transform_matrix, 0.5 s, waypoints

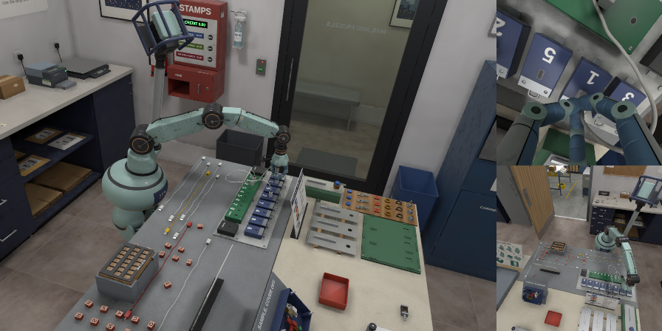R 629 195 952, 1 0 -100, 0 100 0, 0, tips 0 -6 144, 8 2 144, -8 2 144. Base. Camera 885 -1425 2023, -21 82 -53, 95 30 8
matrix: -1.000 0.004 0.015 0.629 0.004 1.000 0.003 0.195 -0.015 0.003 -1.000 0.952; gripper: 0.000; thumb: 0.000 -0.006 0.144; index: 0.008 0.002 0.144; middle: -0.008 0.002 0.144
base: 0.000 0.000 0.000

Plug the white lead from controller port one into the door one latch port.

matrix: -1.000 0.003 0.012 0.627 0.003 1.000 -0.003 0.195 -0.012 -0.003 -1.000 0.951; thumb: 0.000 -0.001 0.141; index: -0.003 -0.002 0.139; middle: 0.003 -0.001 0.140
